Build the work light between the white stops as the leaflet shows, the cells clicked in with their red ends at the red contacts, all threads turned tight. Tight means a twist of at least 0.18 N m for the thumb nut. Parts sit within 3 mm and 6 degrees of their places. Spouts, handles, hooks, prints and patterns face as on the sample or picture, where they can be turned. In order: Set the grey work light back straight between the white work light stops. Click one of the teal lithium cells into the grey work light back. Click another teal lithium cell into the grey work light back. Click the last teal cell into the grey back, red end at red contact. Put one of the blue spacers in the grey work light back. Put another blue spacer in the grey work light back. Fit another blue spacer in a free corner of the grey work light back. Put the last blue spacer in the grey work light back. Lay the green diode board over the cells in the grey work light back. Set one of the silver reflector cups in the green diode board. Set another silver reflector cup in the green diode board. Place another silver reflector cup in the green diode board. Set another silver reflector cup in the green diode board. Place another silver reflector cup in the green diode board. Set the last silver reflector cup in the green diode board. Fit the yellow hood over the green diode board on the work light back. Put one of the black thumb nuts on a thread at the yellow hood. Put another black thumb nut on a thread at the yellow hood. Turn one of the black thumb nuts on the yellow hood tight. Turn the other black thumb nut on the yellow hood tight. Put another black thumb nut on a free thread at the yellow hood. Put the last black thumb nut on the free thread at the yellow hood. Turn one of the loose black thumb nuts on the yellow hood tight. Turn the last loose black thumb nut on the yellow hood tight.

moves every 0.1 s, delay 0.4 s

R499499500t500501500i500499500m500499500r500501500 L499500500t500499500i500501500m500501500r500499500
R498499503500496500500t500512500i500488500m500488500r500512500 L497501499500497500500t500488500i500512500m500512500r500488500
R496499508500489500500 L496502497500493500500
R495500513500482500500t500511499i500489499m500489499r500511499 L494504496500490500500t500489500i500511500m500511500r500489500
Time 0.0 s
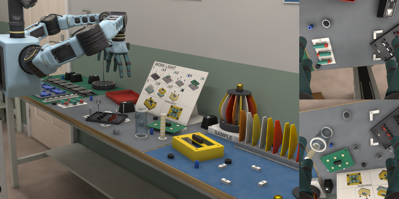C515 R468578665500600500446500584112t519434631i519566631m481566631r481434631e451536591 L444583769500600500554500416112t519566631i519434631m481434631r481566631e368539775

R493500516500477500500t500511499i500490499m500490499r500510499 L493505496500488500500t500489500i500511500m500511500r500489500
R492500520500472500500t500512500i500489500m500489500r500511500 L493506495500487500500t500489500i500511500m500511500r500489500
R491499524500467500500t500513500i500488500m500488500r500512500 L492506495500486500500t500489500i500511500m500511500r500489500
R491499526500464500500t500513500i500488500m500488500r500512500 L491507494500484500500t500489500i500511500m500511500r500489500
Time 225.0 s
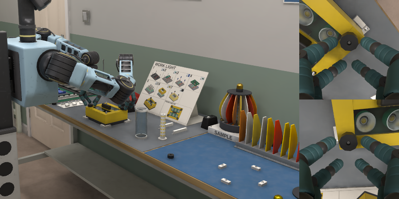C515 R473628708500600500433500575033t518475631i519524631m481518630r481482630e472589634 L429628720500600500400500500030t519523630i519477631m481488628r481513628e362553750

R489499496500429500500 L494500489499427500500m500498500
R489499494500429500500 L496500488499427500500r500501500e503497499
R491499492500429500500 L499500487500426500500e507496498
R492499490500429500500 L501499487500426500500e509494497
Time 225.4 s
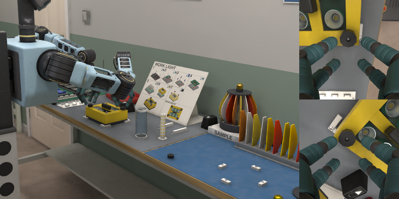C515 R470625710500600500400500505032t519476631i519524631m481523631r481478631e473585635 L426625718501600500431501428031t519524631i519476631m481478631r481522631e359551750

R494500489500429500500 L504499488500426500500
R496500488500429500500 L506499489500427500500
R498500488500428500500 L508500491500427500500
R500500487500428500500e507496490 L509500492500427500500e513497495
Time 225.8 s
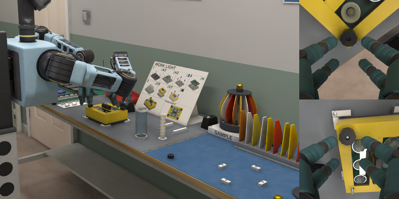C515 R466625709500600500427500432031t519477631i519524631m481523631r481477631e475583633 L424626715500600500507500400032t519524631i519476631m481476631r481523631e360550750

R503499488500429500500e507496490 L510499494500427500500e513496495
R505499488500429500500e507495491 L511499497500427499500e512496495
R507499490499429500500e506494492 L511499499500426499500e510497496
R508499492500429500500 L511500502500426499500e509497496
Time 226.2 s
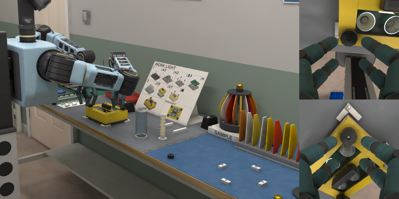C515 R465625705500600501499501400031t519477631i519524631m481523631r481477631e478581630 L426625711500600500578500438032t519524631i519476631m481476631r481523631e363549749

R509500494500429500500 L510500504500426500500e507497497
R510500496500428500500 L509500506500427500500e506496497
R511499498500428500500 L507499508500427500500
R511499500500429500500 L505499509500427499500
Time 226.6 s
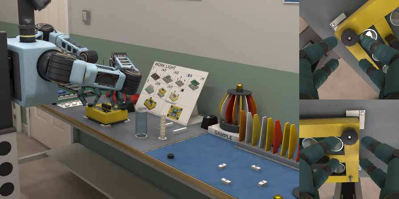C515 R466625702500600501572500430031t519477631i519524631m481523631r481477631e481579627 L430625710500600500599500515032t519524631i519476631m481476631r481523631e367548748

R510501502500429500500 L502501510500427499500
R509504505500429500500 L500504511500427499500
R508507506500428500500 L498507511500427500500e497499501
R506508508500428499500 L496508511499427500500e496498501
